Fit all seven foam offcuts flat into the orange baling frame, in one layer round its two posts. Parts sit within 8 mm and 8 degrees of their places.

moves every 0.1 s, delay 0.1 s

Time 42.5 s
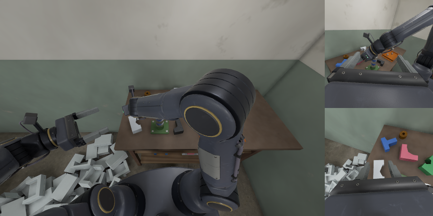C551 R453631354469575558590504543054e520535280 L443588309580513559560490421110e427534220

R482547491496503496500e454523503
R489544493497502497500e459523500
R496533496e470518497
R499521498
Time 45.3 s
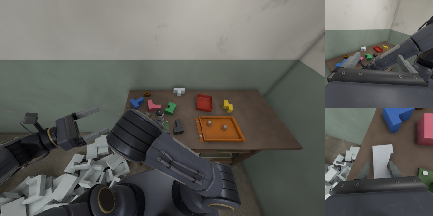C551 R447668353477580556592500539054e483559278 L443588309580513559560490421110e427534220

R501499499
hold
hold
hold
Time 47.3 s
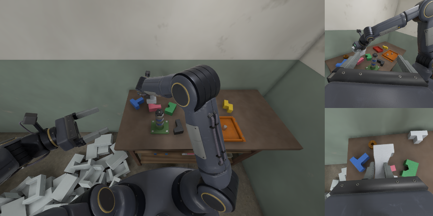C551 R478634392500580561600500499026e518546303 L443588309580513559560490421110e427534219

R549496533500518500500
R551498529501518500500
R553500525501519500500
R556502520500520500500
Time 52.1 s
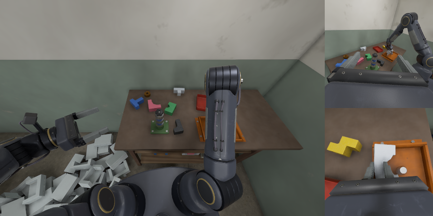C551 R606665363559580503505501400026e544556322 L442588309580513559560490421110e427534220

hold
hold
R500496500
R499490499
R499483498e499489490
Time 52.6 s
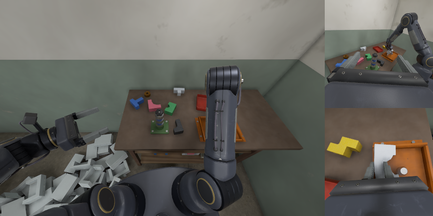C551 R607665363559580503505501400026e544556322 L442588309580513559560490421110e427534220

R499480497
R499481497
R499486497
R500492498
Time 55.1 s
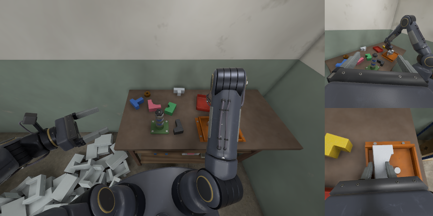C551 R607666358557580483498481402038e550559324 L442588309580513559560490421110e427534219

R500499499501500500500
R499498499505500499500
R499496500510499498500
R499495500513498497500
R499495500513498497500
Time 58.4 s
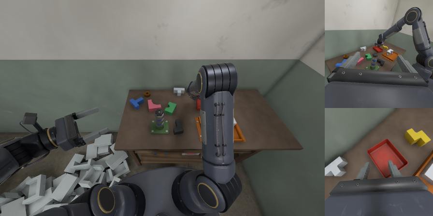C551 R565651400542575550576500435054e536551316 L443588309580513559560490421110e427534219

R467500529502480499500
R466500529502480500500
R466500529501480500500
R466501528501480500500
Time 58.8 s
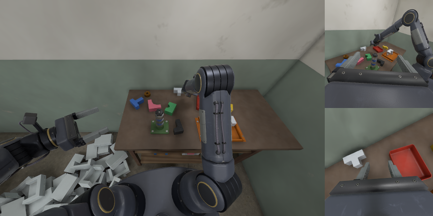C551 R551651413527574562592500460054e536554319 L443588309580513559560490421110e427534219

R467503527502481500500
R469504525502482500500
R474505521502485500500
R482505515501489500500
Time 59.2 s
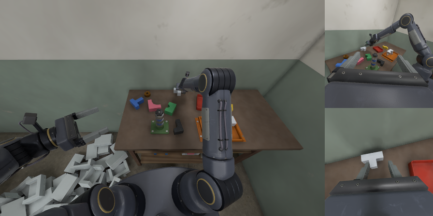C551 R537653424510573568599500486054e541559324 L443588309580513559560490421110e427534219

R489505508501494500500
R496503502501497501500
hold
R501499499500500500500
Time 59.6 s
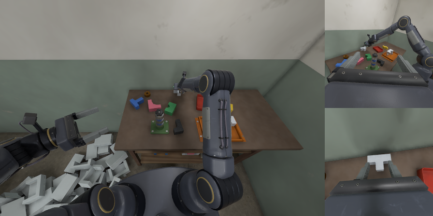C551 R533655428504572569600501494054e544563327 L443588309580513559560490421110e427534219

hold
hold
R500503501
R500507503
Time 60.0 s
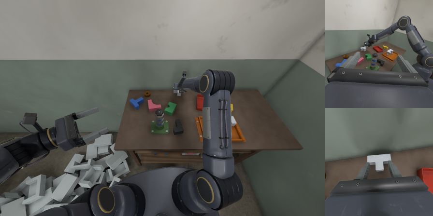C551 R533655428504572569600500494054e544563327 L443588309580513559560490421110e427534219

R500512506
R500516507
R500518506
R501518502
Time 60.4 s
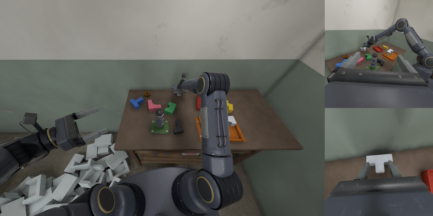C551 R533661430504572569600500494054e543567330 L443588309580513559560490421110e427534219

R500514499
R500509499
R500504499
hold
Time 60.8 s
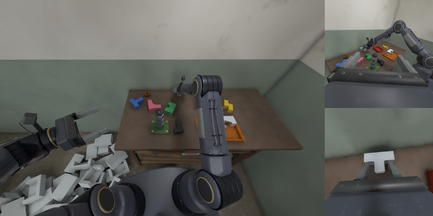C551 R533666431504572569600500494054e539571332 L443588309580513559560490421110e427534219

hold
R501499499500500500471
hold
hold
hold
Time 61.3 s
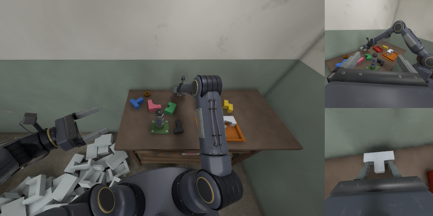C551 R533666431504572569600500494054e539571333 L443588309580513559560490421110e427534219

hold
hold
R500499499
R500495499
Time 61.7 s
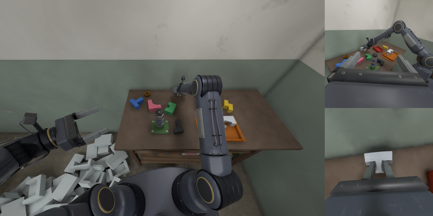C551 R533666431504572569600500494027e539571333 L443588309580513559560490421110e427534219

R501489497500499500497
R506484488500494500500
R511482477500489500500
R515487468500485500500
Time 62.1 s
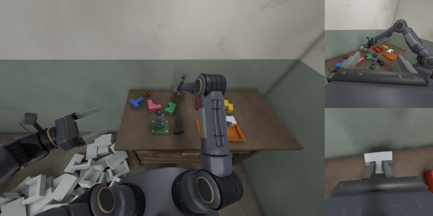C551 R534663429502572569600500497027e543568331 L443588309580513559560490421110e427534219

R517495464500483500500
R518503463500483500500
R516507465500484500500
R512511471500487500500
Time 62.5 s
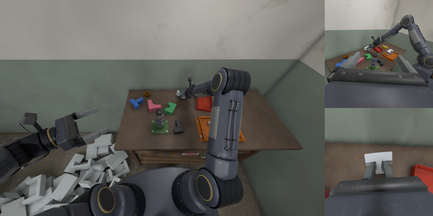C551 R540660416486572568598500520026e554559324 L442588309580513559560490421110e427534219

R509513479500491500500
R504512489500495500500
R502510495500498500513
hold
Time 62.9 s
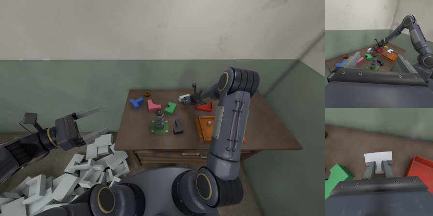C551 R544665407477572566594500533026e558559323 L442588309580513559560490421110e427534219

hold
hold
hold
hold
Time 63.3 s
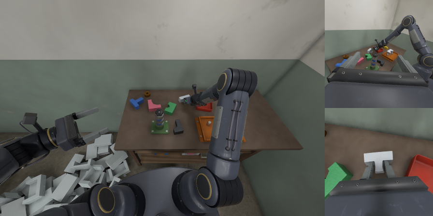C551 R544666407477572566594500534039e557560323 L442588309580513559560490421110e427534219

hold
R500494499
R500487500500501500540
R500476500500503500540
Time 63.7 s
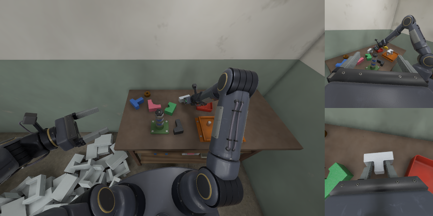C551 R544665407477572566594500533047e558559323 L442588309580513559560490421110e427534219

R500468500500507500532
R501469500499513500500
R500477500499517500500
R501484500499520500500
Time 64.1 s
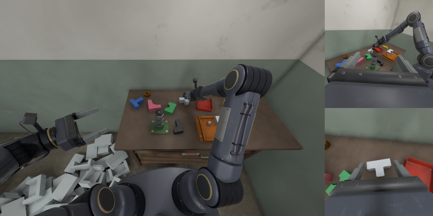C551 R545654407486572567598500520086e559553317 L442588309580513559560490421110e427534219

R500486501499520500500
R502487501499520500500
R503489500499520500500e464497496
R501491500500520500500e463500497
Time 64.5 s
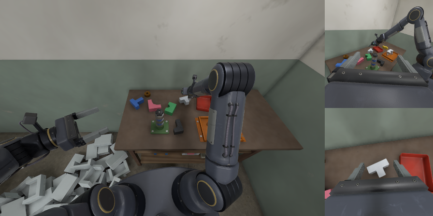C551 R545648408505573568600501492086e544549314 L443588309580513559560490421110e427534219

R500492500500520500500e470502498
R502493500499521500500e478503500
R502493499499521500500e481504501
R501495499499520500500e483506503
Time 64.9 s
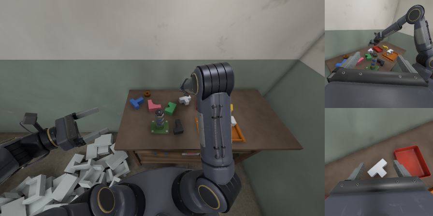C551 R546645408524574562593501463086e532549313 L443588309580513559560490421110e427534219

R500496499499520500500
R500495499499520500500
R500496499499520501500
R500497499500519501500
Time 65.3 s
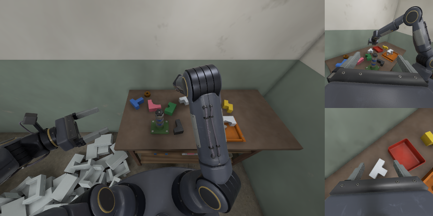C551 R546643408541575552578500438086e525552314 L443588309580513559560490421110e427534219

R500498499500519501500
R498500498499520500500e493515512
R498501498499520500500
R498504499500520501500e500519517
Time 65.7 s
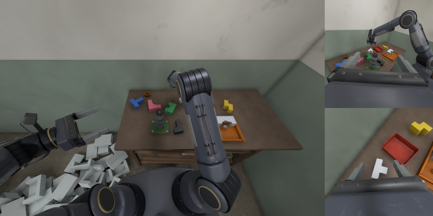C551 R545643408553576538558500418086e521557318 L443588309580513559560490421110e427534219

R496509500500519501500e502522519
R497520501500515501500e503525521
R496529501500510500500e500526519
R498525500500505500500
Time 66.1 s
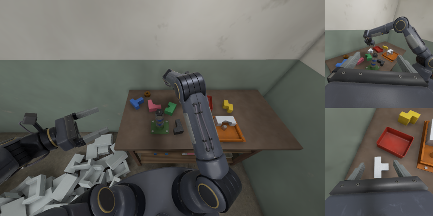C551 R543649408560577524536500407086e521566325 L443588309580513559560490421110e427534219

R499516500
R500507500
hold
hold
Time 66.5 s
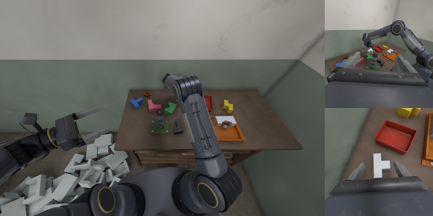C551 R543656408561576522534500406086e521571329 L443588309580513559560490421110e427534219

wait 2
R503502498
R505506498500501500500
R509511497500502500500
R510515497
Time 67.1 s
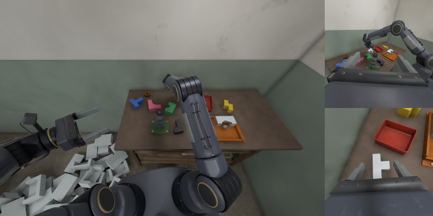C551 R544657408561576521533500406086e521571329 L443588309580513559560490421110e427534219

R508518498500501500500
R503518498
R501514499
R501509499
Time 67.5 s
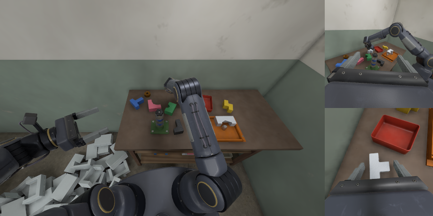C551 R546665407561576521532500405086e521575331 L443588309580513559560490421110e427534219

R501504499
R500501499
hold
R500499499500500500470
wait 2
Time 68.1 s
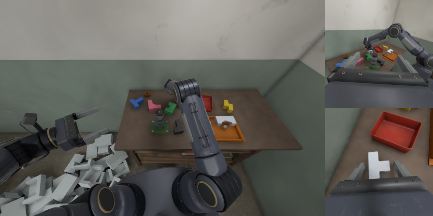C551 R546666407561576520532500405086e521576332 L443588309580513559560490421110e427534219

hold
hold
hold
hold
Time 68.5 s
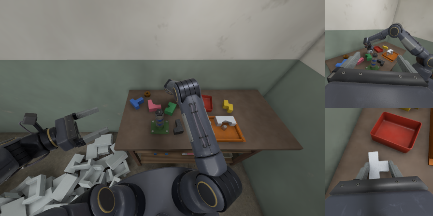C551 R546666407561576520532500405057e521576332 L443588309580513559560490421110e427534219

hold
R501499500
R501493500500500501500
R502487500500498502500
R505481501498493505500
R508481502497488508500
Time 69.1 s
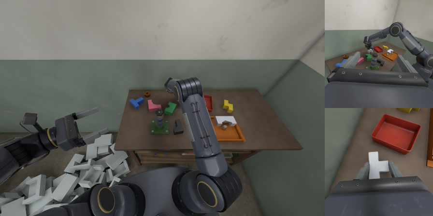C551 R547663408559578521534500406056e522574331 L443588309580513559560490421110e427534219

R512482499496485509500
R512486494496484508500
R513488487495483507500e530473484
R513489480495482507500e530473480
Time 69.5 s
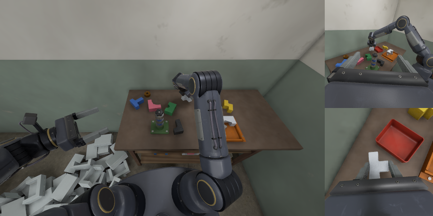C551 R551657407544585528553500415056e534564327 L443588309580513559560490421110e427534219

R514489473496482506500e532471475
R515491467497482504500
R515491462498481502500
R515492459499481501500
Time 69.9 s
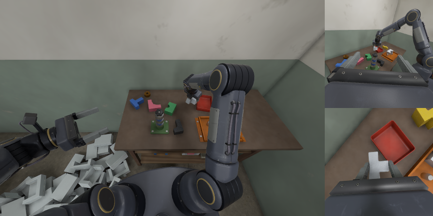C551 R557653395530590533574500432056e547552317 L443588309580513559560490421110e427534219

R515493455500481500500
R516494453501481499500
R516495453502482499500
R516496454504482498500
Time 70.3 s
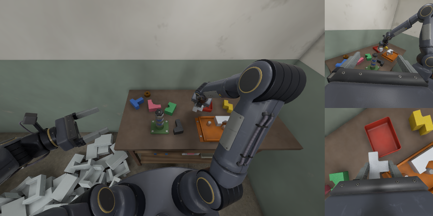C551 R563650377520589541589500455056e558542302 L442588309580513559560490421110e427534219

R514498457505483498500
R512499462506485498500
R510499471505488498500
R507501478504491499500
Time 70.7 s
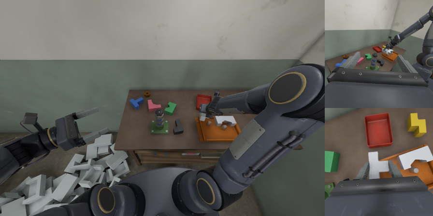C551 R569649361512585551597500477056e564536286 L442588309580513559560490421110e427534220

R504503485503494500500
R504503486503495500500
R505502488503495499500
R505501488504494499500
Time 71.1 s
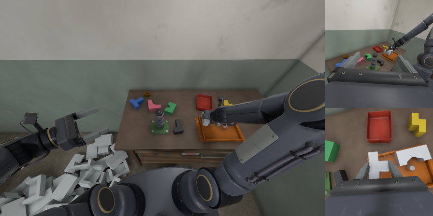C551 R571650354507583556599501486056e569536280 L442588309580513559560490421110e427534220

R505502489503494499500
R506503490504495499500
R505505490504495499500
R504505490504495500500
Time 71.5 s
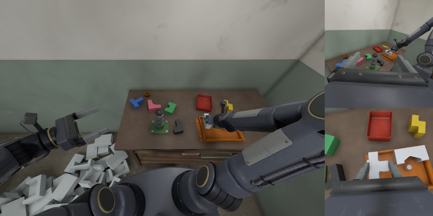C551 R573651350504579561600500494056e576537275 L442588309580513559560490421110e427534220

R503506492503495500500
R502509494503496500500
R501508497
hold
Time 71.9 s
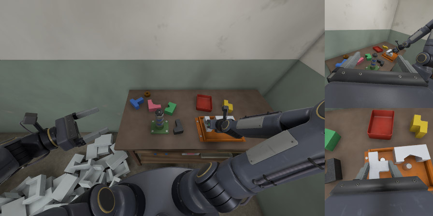C551 R574654347500577564600500500056e581539274 L442588309580513559560490421110e427534220

hold
hold
R499500499500500501500
R498502499500500502500
R499505499
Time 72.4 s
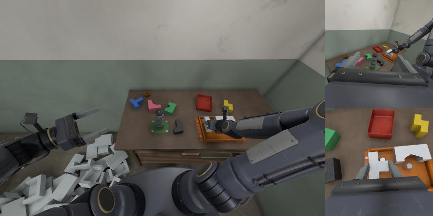C551 R573655347499577564600500500056e583540275 L442588309580513559560490421110e427534220

R500507500
R500510500
R500513499
R500514499
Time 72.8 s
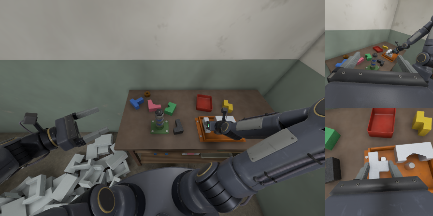C551 R573658347498577564600502500056e585542278 L442588309580513559560490421110e427534220

R500514499
R500512500
R500510500
R499506500
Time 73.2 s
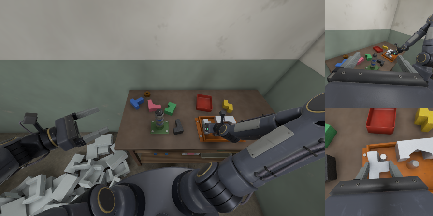C551 R573663347498577564600502500057e589546283 L442588309580513559560490421110e427534220

R499504500
R500502500500501501500
hold
R500501500500500500500
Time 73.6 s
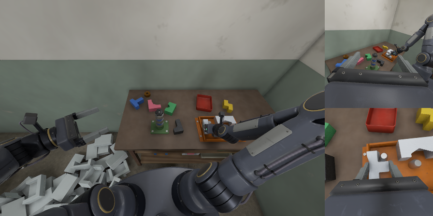C551 R573665347498576565600502500057e591548284 L442588309580513559560490421110e427534220

hold
hold
R500501499
R500501497
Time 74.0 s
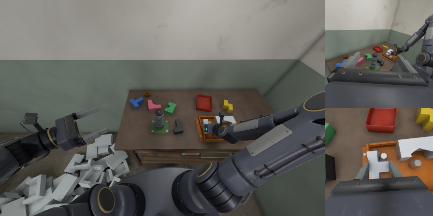C551 R573665347499576565600502500057e591548284 L442588309580513559560490421110e427534220

R501501495
R501501493
R500502494
R500502496
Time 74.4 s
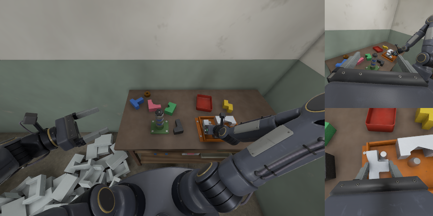C551 R573665345499576565600502500057e591548283 L442588309580513559560490421110e427534220

R500502497
hold
hold
R501498498495501500500
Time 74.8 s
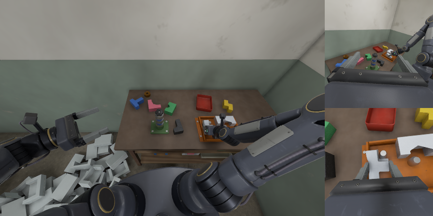C551 R573665345499576565600502500057e591548283 L442588309580513559560490421110e427534220

R501495497491501500500
R500493498489500500500
R500494497487500500500
R500494498488500500500
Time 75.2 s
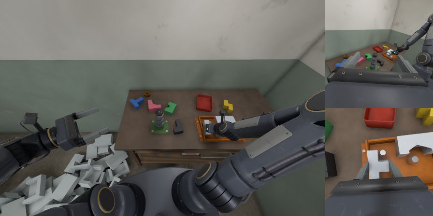C551 R573663344499583556600502499057e586544281 L442588309580513559560490421110e427534220

R499495499489500501500
R499497499490500501500
R500498500491500500500
R500499499492500500500
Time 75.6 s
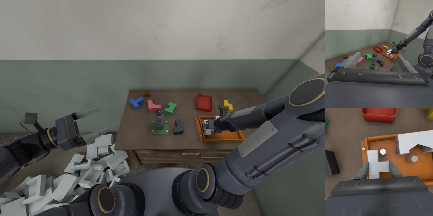C551 R573662344498591542600502499057e575539283 L442588309580513559560490421110e427534220

R501498499493500500500
R502498499495500499500
R501499499498500499500
hold
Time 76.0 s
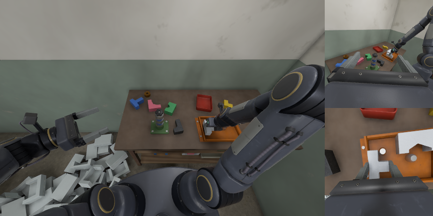C551 R573661344499594534600502499057e567537287 L442588309580513559560490421110e427534220

hold
R500502499500497501500
R499503500501495502500
R500505500501497502500
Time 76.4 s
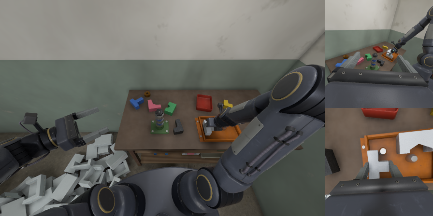C551 R573662344497594534600503501057e568537287 L442588309580513559560490421110e427534220

R500507500
R499509501
R499509502
R499506503
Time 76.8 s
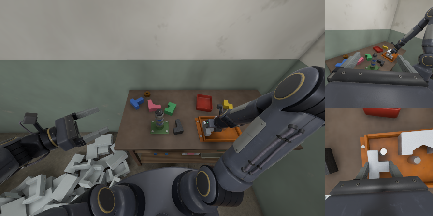C551 R573665344495594535600504503057e571539289 L442588309580513559560490421110e427534220

R500503505
R500501505
R500501504
R500500502
